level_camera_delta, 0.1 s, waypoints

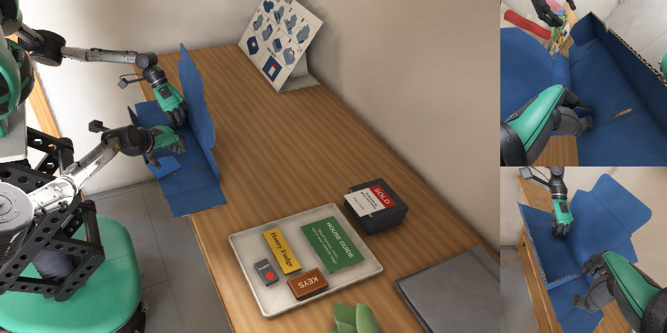R -197 698 755, 10 98 19, 44 -21 87, 49, tips 15 15 124, 21 79 125, 4 79 125, -12 80 122, -27 81 109. L -216 795 1023, 20 97 10, -54 2 84, 0, tips 18 -38 123, 19 -50 125, 4 -49 124, -12 -48 121, -27 -48 109. Base. Camera 1573, 3 69 72, 100 -5 0

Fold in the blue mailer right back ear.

R502502502500499501499t500500500i500500500m500499500r500500500l500500500 L502501502t499480492i500510496m500503498r500500500l501500500 B500500500
